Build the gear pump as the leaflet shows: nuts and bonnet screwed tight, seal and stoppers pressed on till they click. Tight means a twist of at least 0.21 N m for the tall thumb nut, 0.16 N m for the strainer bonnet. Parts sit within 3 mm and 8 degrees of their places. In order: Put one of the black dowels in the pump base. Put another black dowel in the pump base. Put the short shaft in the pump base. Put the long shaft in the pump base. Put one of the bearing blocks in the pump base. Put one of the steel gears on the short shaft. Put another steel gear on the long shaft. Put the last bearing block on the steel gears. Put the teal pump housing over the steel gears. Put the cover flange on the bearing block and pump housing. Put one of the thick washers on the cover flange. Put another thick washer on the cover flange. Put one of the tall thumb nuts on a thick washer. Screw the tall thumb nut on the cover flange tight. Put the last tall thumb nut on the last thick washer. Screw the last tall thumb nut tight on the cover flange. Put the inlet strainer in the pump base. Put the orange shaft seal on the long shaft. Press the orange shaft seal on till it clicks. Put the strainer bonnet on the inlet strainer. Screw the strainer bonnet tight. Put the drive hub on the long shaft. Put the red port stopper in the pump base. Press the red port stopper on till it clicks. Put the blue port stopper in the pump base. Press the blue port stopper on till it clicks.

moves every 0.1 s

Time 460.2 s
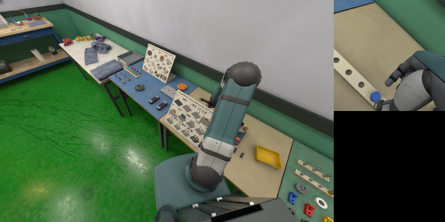C552 R581683394478597490557521579018t515524624i516570626m506543574e560553328

R500516501
R500530501
R501528501
R501518500
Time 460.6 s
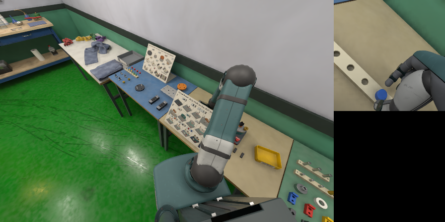C553 R581692394478597490557522579018t515524624i516570626m506543574e562559333

R500509499
hold
hold
hold
Rt500504500i499495500
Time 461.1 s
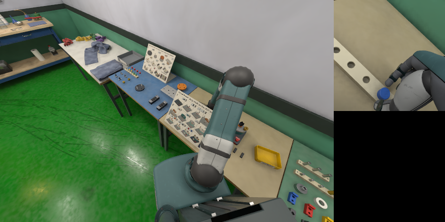C552 R581694394478597490557521579018t515524624i516570626m506543574e562561334

hold
Rt500504500i500494500
Rt500504500i501494500
Rt500504500i501494500
